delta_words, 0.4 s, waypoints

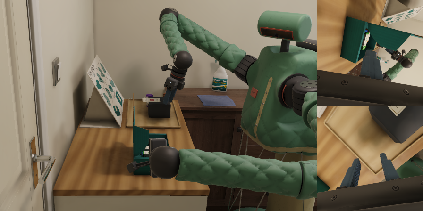R 67 522 1552, -27 96 6, 48 9 87, 42. L 1 522 999, -17 37 91, -7 -93 36, 0. Camera 647, 1 33 94, 100 -4 0

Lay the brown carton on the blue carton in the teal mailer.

R up 7 away 152 tipnear 3 cw 11 tipright 8 L right 0 tipaway 0
